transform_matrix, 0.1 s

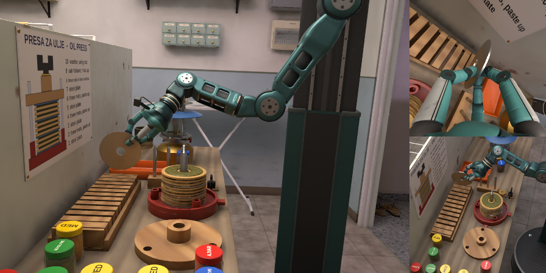R 220 -569 143, 10 -71 -69, -93 -31 18, 0, tips 0 -10 152, 5 3 151, -5 3 151. Base. Camera 1172 -85 374, -95 -25 -20, -26 96 4
matrix: 0.346 -0.933 0.101 0.220 -0.629 -0.310 -0.713 -0.569 0.696 0.184 -0.694 0.143; gripper: 0.000; thumb: 0.000 -0.010 0.152; index: 0.005 0.003 0.151; middle: -0.005 0.003 0.151
base: 0.000 0.000 0.000

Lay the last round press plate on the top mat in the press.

matrix: 0.476 -0.879 0.028 0.225 -0.573 -0.334 -0.748 -0.548 0.667 0.340 -0.663 0.158; gripper: 0.042; thumb: 0.000 0.021 0.130; index: -0.029 -0.017 0.116; middle: 0.030 -0.017 0.116
